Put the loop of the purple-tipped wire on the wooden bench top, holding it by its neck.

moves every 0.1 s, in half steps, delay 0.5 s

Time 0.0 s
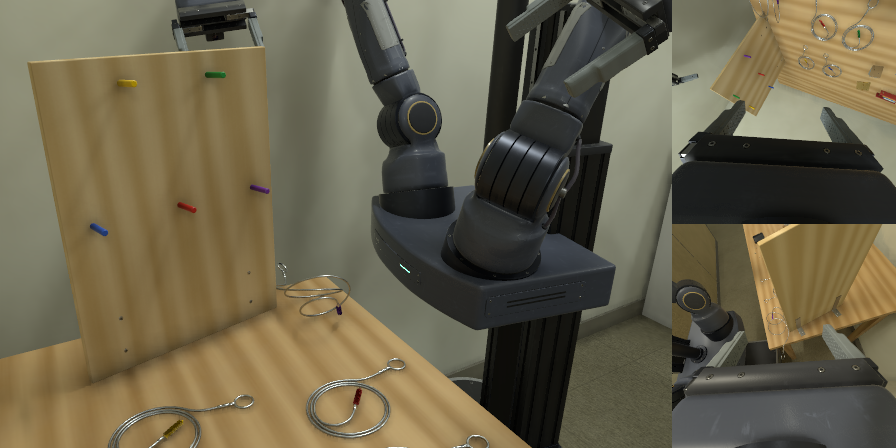C521 R456523493532565431406512468110e506485571 L554514407420560501527538411110e609489483

hold
L493512507496506498500
L479530516490516492500
R501498502 L464548526485524488500
L457558530484528486500
L455564534483530485500
L453566538481534486500
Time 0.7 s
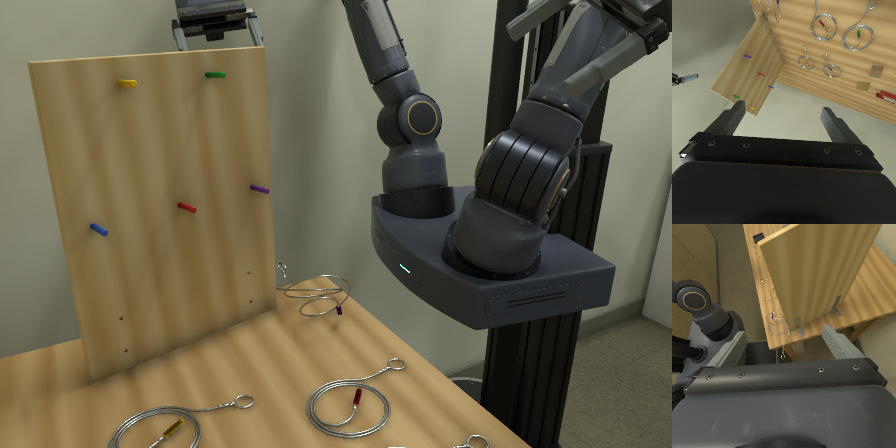C521 R456523493532565431406512468110e506485571 L554514407420561501527537411110e609489483

L451568539481534489500
L451568542482534490487
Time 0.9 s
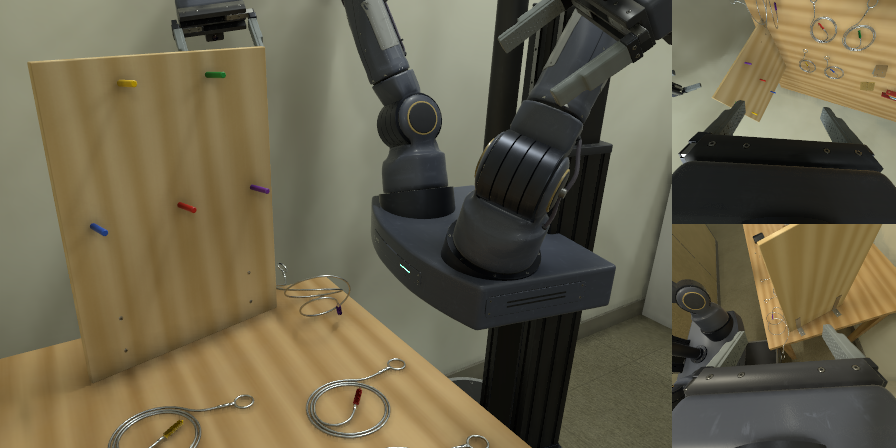C521 R456523492532565431406512468110e506485571 L551518409423563504522533408110e610489483

L448572545483534492500
L445572548484534494475
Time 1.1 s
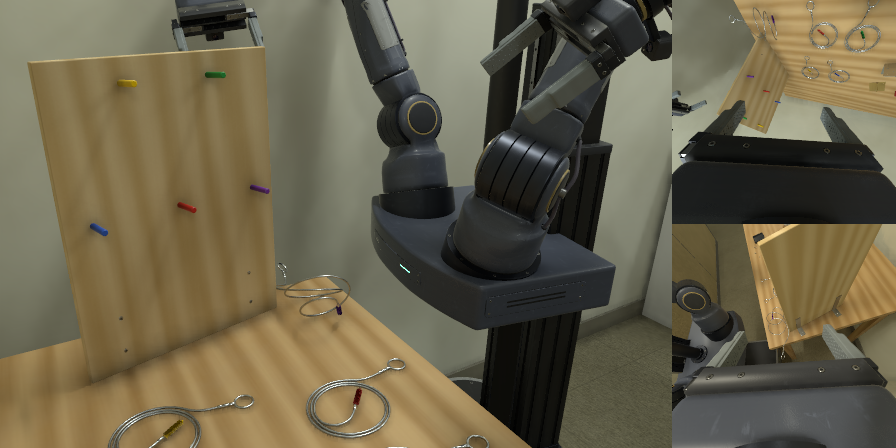C521 R456522493532565431406512468110e506485571 L547524412427567508514526404110e610489483

L444572550486534497500
L442574554486536500471
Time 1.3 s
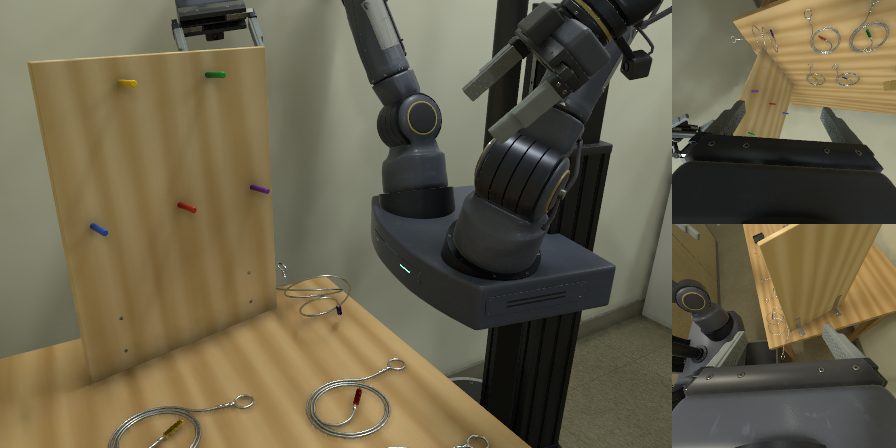C521 R456522493532565431406512468110e506485571 L542531416431572512503519402110e611489481

L441576560487536501500
L440576562489536505488
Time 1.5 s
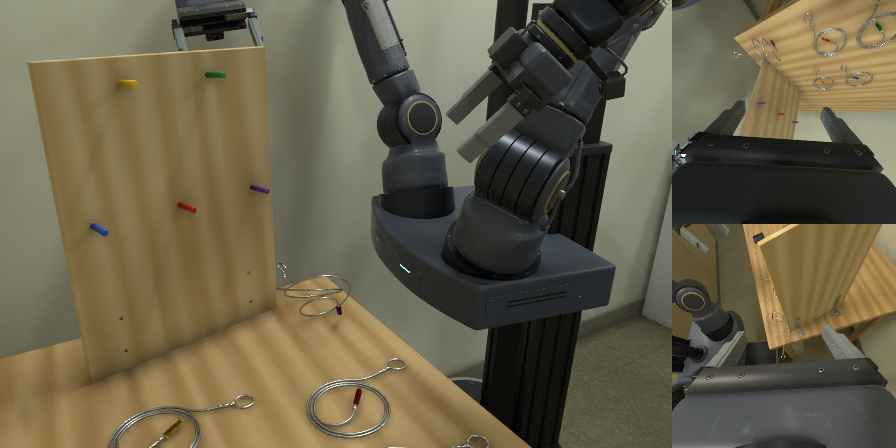C521 R456522493532565431406512468110e506485571 L536539420436575516491513401110e612489480

L441574564491536508500
R502500499 L441570564493534512487
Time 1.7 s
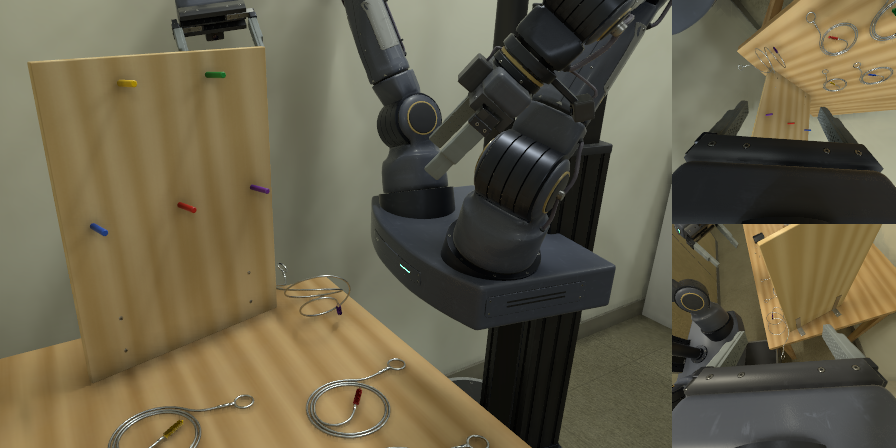C521 R456522493532565431406512468110e506485571 L530546425439577519479508402094e613489476

L441568567496532512500
L440568570496532512487
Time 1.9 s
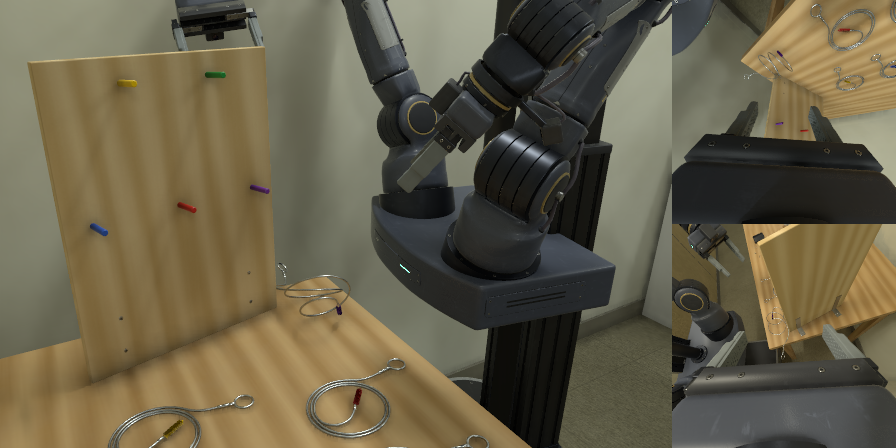C521 R456522493532565431406512468110e506485571 L524554431442578523467503406073e612488471

L441568571492532513500
L442566573489530512500
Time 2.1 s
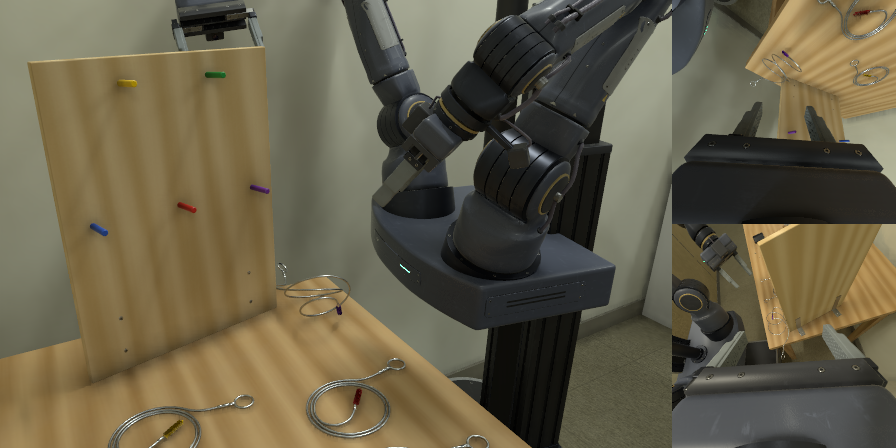C521 R456522493532565431406512468110e506485571 L518562437444578527454499411061e611486464

L445564574485528510500
L447564577478526507500
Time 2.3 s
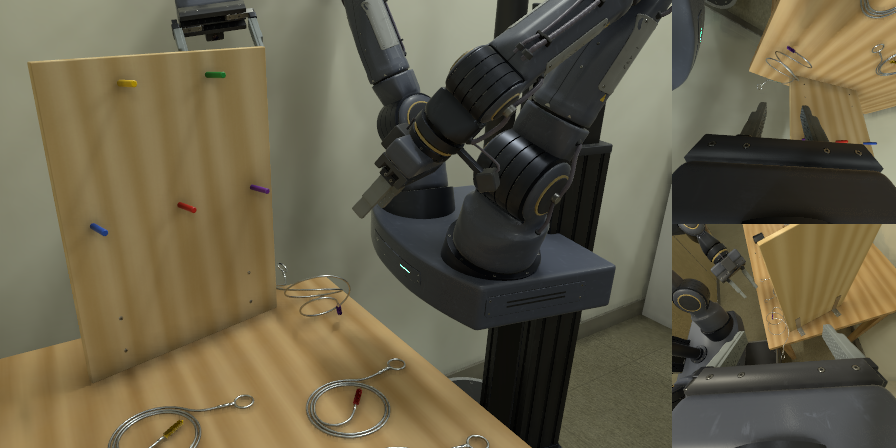C521 R456522493532565431406512468110e506485571 L513568442445577531446496416048e606484455

L454556573472520504500
L462546570467514500500
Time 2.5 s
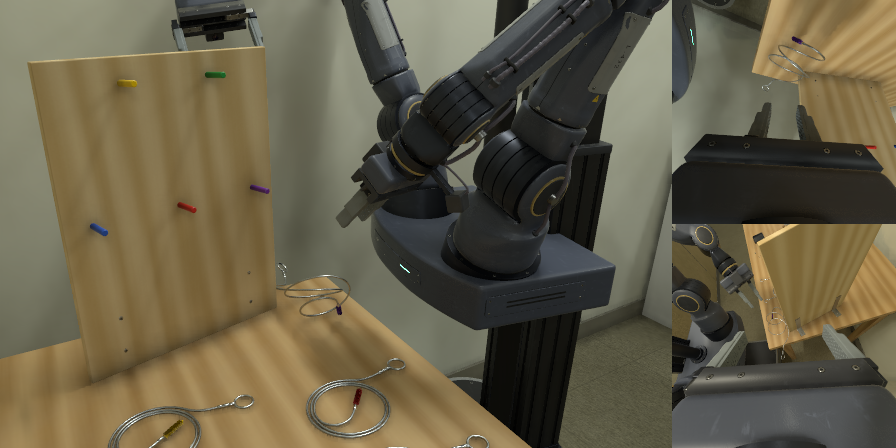C521 R456523492532565431406512468110e506485571 L505577451446576538435491425035e598482444

L468534561464508500500e394510521
L471528555461506499500e401510538
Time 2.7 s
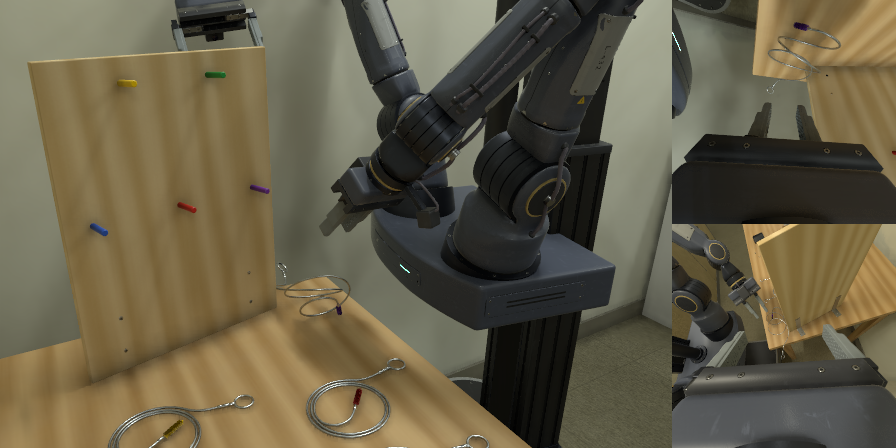C521 R456523492532565431406512468110e506485571 L499584459448575540427485433035e586481435

L476536547461506499500e398516549
L472542545463510498500e397520565
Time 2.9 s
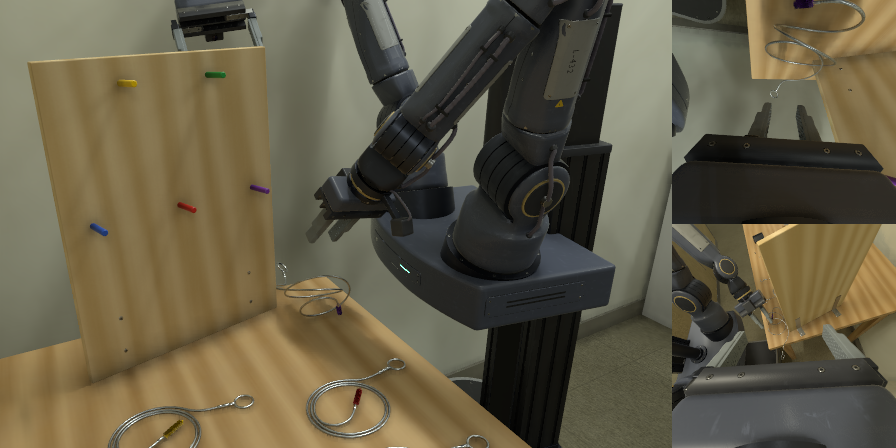C521 R456523492532565431406512468110e506485571 L494591467450578538422478441035e571482429

L473542532470510498500e410526556
L478538517479510497500
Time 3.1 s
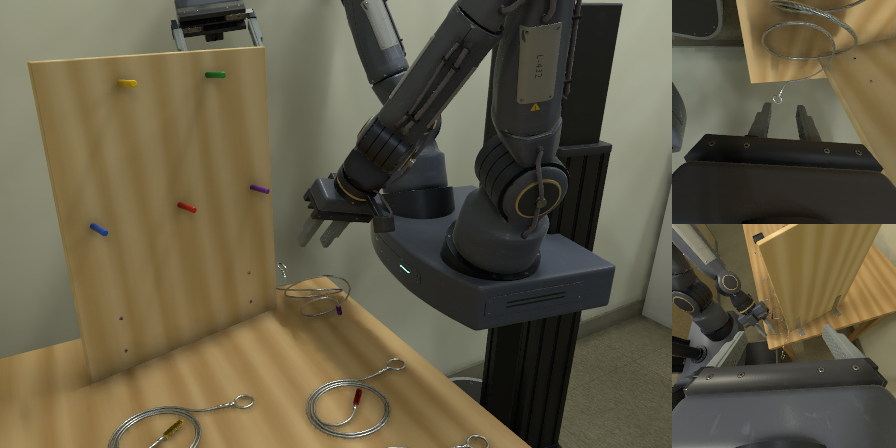C521 R456523492532565431406512468110e506485571 L491595472451581533420474447035e558483428

L485528507488508500500
L494512502496504500500
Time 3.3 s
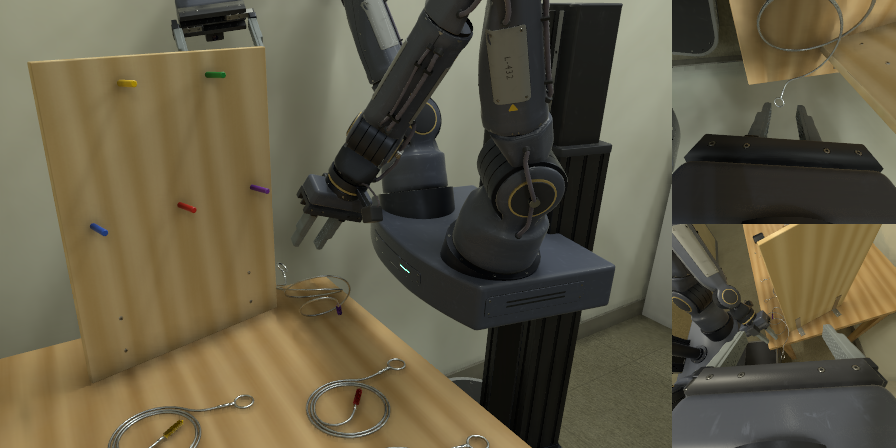C521 R456523493532565431406512468110e506485571 L488598478453585522418467453035e548485431

hold
hold
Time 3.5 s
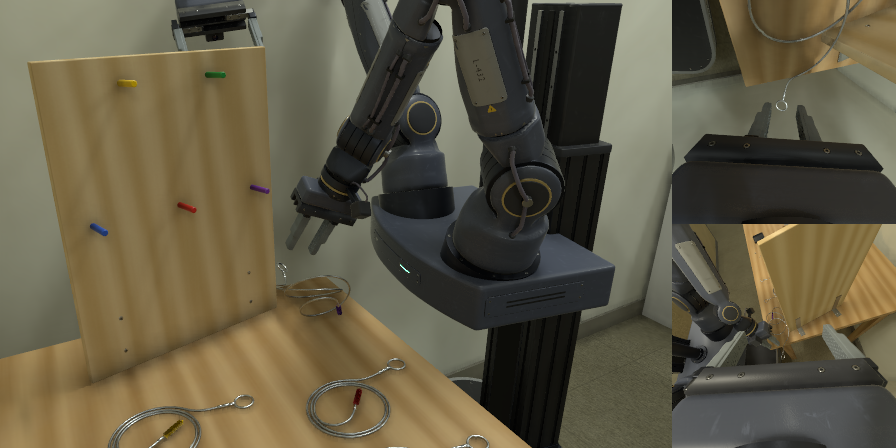C521 R456523493532565431406512468110e506485571 L485602483454588512417462461035e537487438

hold
hold
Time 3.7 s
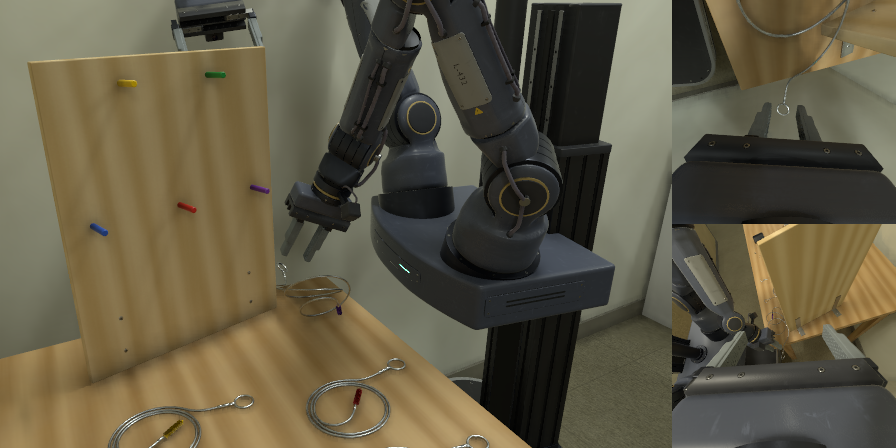C521 R456523493532565431406512468110e506484571 L482607485456589506414459468035e529489442

hold
L503498501
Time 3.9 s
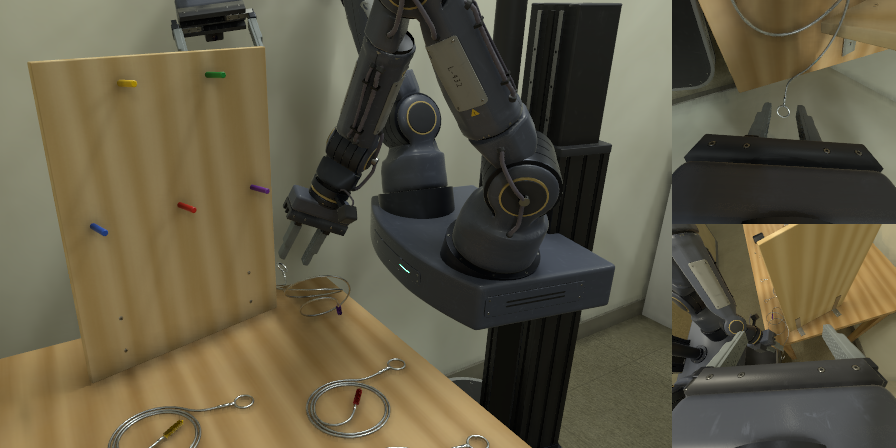C521 R456523493532565431406512468110e506484571 L481608485455589505414459470035e527490444

hold
hold
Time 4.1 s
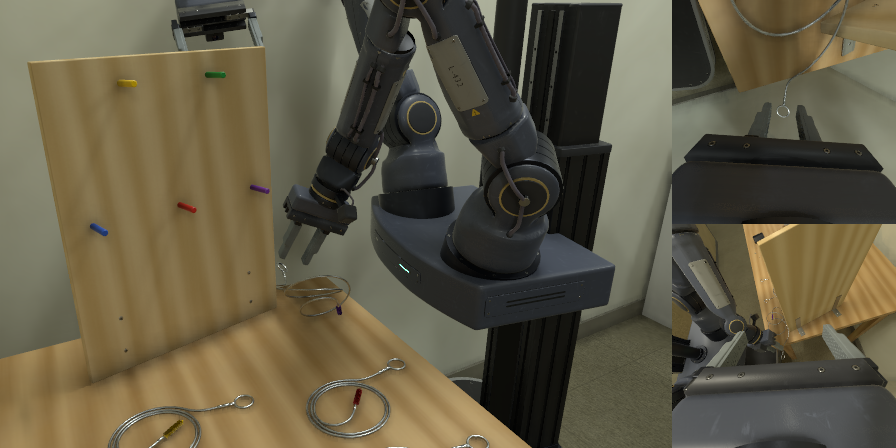C521 R456523493532565431406512468110e506484571 L481608485455589505414459469035e527490444

L502500499500500500480
L494514499
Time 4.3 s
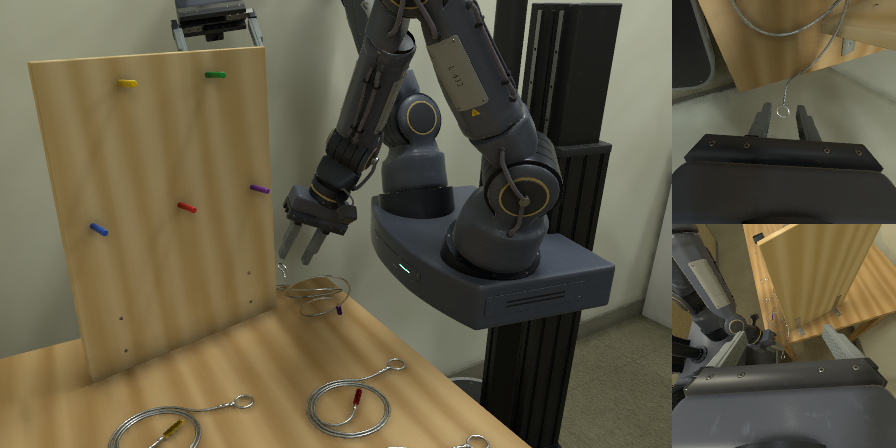C521 R456523493532564431406512468110e506484571 L481608485455589505414459469035e527490444

L486530500497500499500
L481536500496500500500
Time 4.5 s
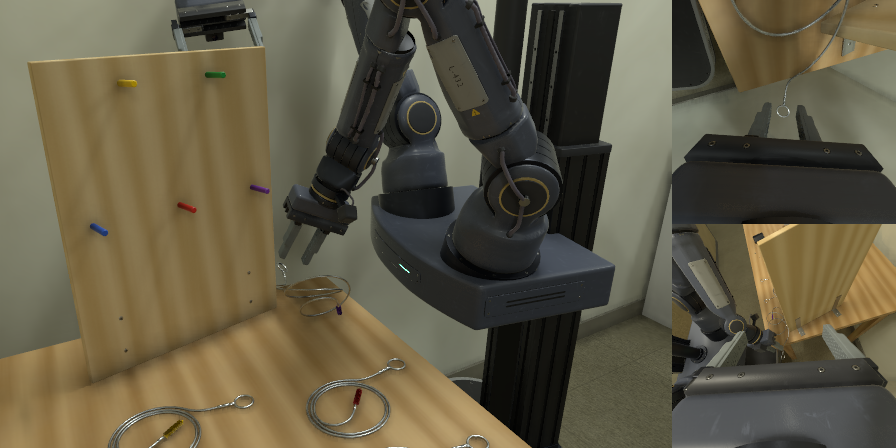C521 R456523493532564431406512468110e506484571 L481608485455589505414459469035e527490444

L484532501
L488526500
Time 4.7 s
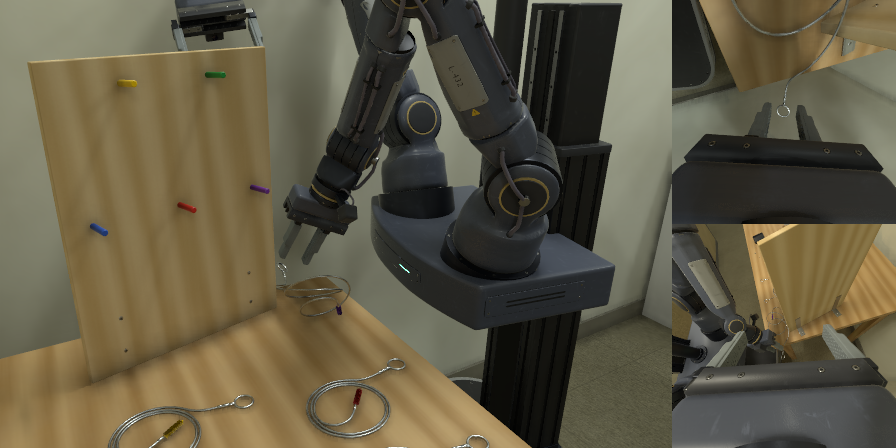C521 R456523493532564431406512468110e506484571 L482608485455589505414459469035e527490444

L491520501
L496510500
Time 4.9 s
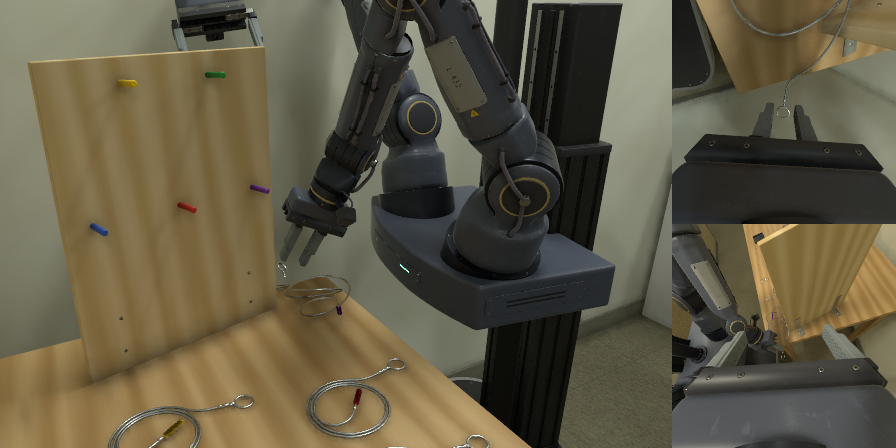C521 R456523493532565431406512468110e506484571 L481610485455589505414459469021e526491444

R503498501
hold
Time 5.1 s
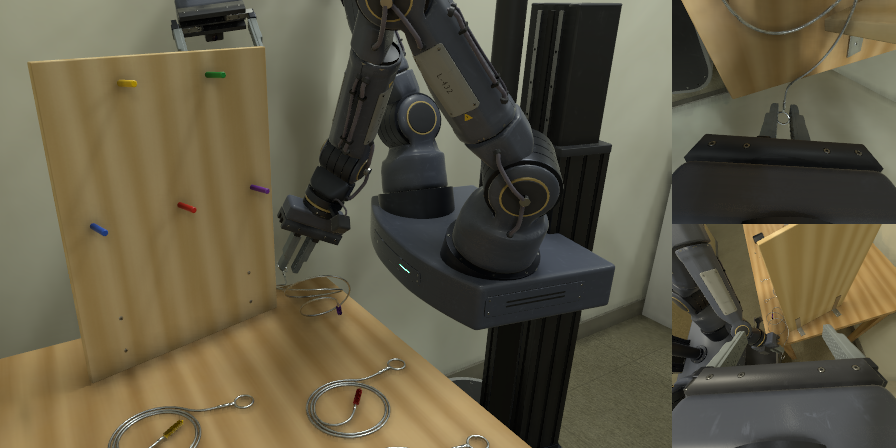C521 R456523493532565431406512468110e506484571 L478614485456589504414458470015e521494445

L503498501500500500484
hold
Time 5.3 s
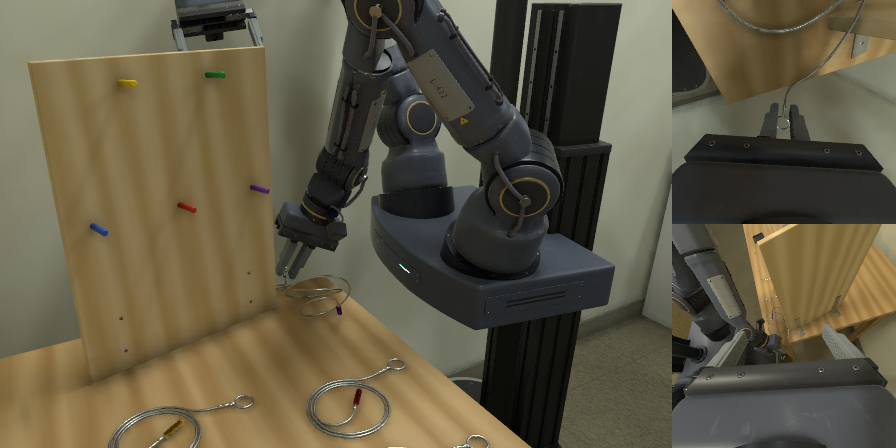C521 R456523493532565431406512468110e506484571 L477617485455589503414458470015e518496446

hold
hold
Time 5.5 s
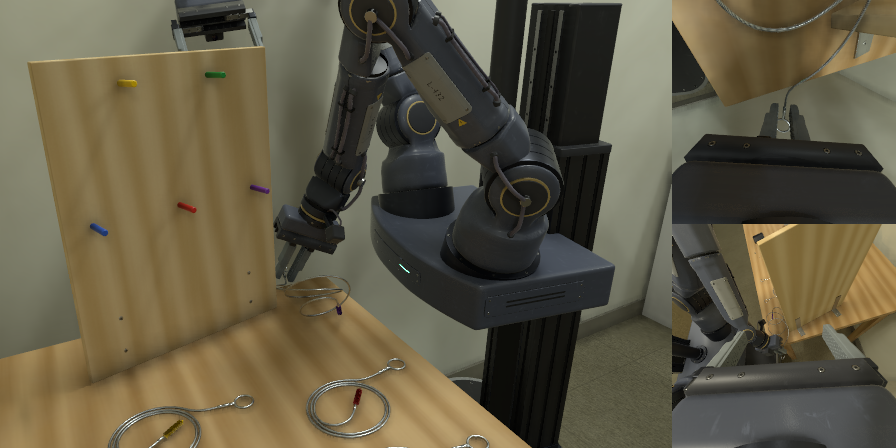C521 R456523493532565431406512468110e506484571 L477618485455589503414458470015e516498446

hold
hold
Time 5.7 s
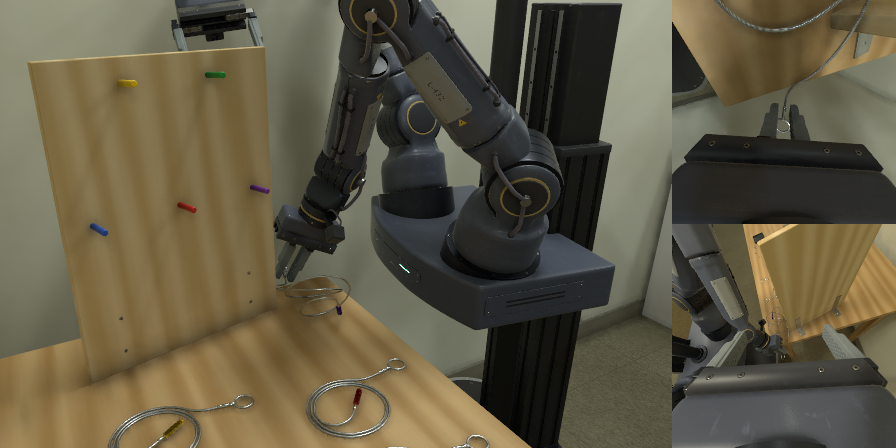C521 R456523493532564431406512468110e506484571 L477618485455589503414458470015e516498446

L502496499
L507484496498504501500
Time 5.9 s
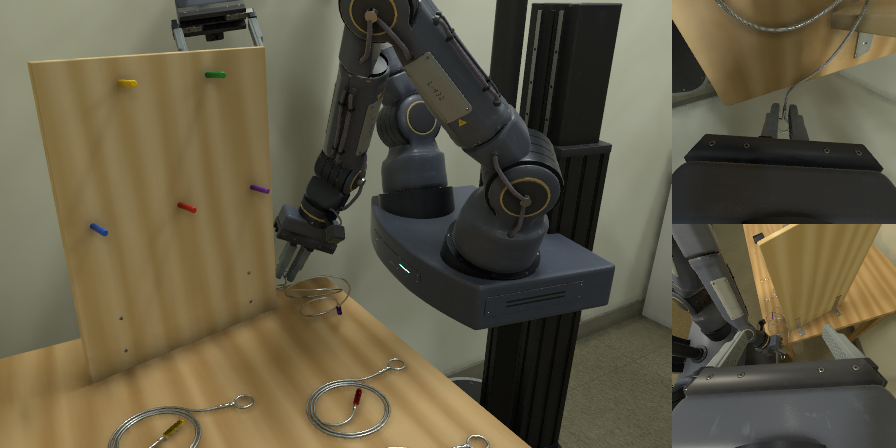C521 R456523493532564431406512468110e506484571 L477618485455589503414458470006e516498446

L513468491498508501500
L516462492499508503500
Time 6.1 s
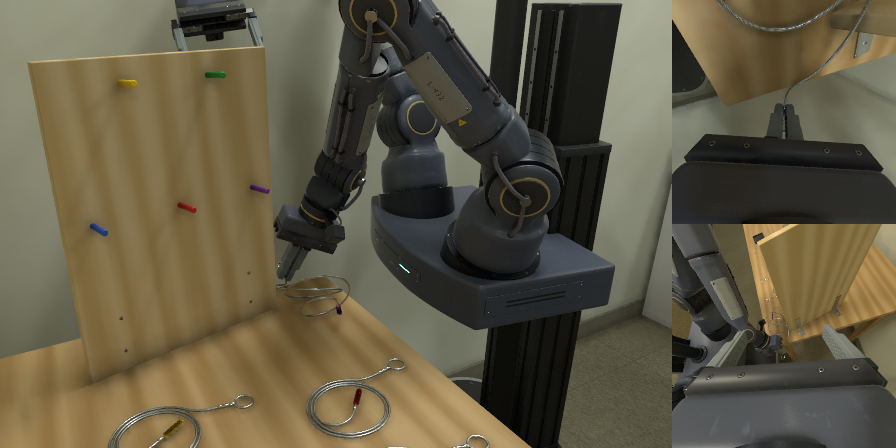C521 R456523493532564431406512468110e506484571 L477618485455589503414458470004e516498446

L515470493499506503500
L509482496
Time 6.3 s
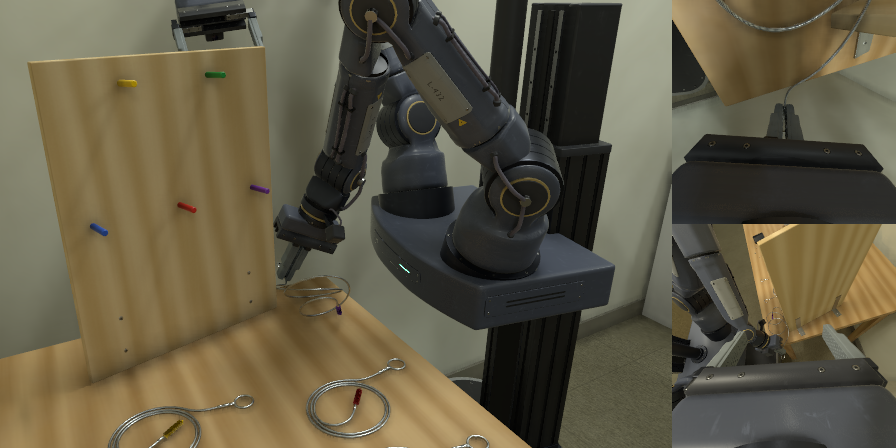C521 R456523493532564431406512468110e506484571 L477618485455589503414458470003e517498446

L503492498500502500500
hold
